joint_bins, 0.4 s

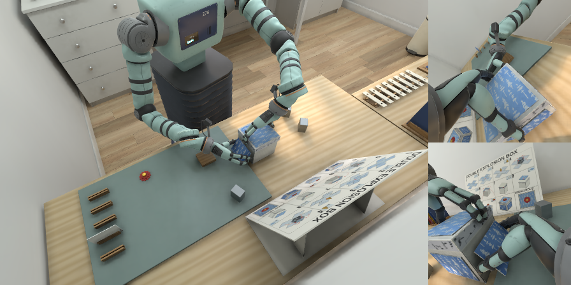R joints 11 18 -4 102 70 -46 45, 520 -150 48, 23 88 -42, 97 -24 4, 81, tips 13 -11 103, 18 87 105, 4 86 105. L joints 75 13 -49 56 113 -87 -29, 533 -78 95, -1 0 -100, 17 98 0, 81, tips 13 23 96, 18 -101 97, 4 -100 98. Torso joints 239. Base. Camera 850 -494 740, -49 34 -80, 63 77 -7

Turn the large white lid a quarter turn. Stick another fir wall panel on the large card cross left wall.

127 129 128 127 132 130 125 222 128 128 128 128 128 128 128 128 128 128 127 128 128 128 128 128 255 128 128 128 129 128 129 128 128 128 128 128 128 128
